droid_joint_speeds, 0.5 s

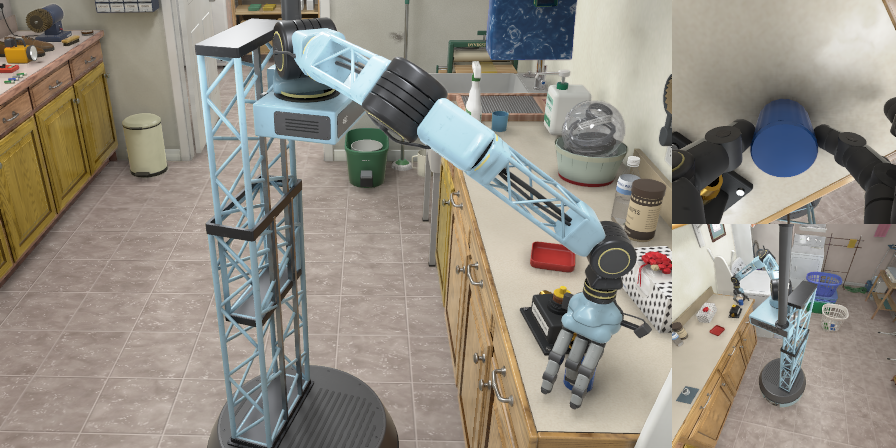R joints 52 84 50 75 110 -54 -52, 768 -316 45, -1 1 -100, -40 -92 0, 50, tips 0 -37 176, 30 95 176, 0 36 178, -30 94 176. Torso joints 839. Base. Camera 677 -1508 962, -30 83 -47, 94 33 -2

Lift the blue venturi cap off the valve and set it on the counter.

[0.01, -0.01, 0.01, 0.01, 0.00, -0.01, -0.07, 0.63, 0.000, -0.014, 0.001, 0.000, 0.000, 0.000, 0.000, 0.018, 0.002, 0.000, 0.000, 0.000, 0.000, 0.000, 0.000, 0.000]
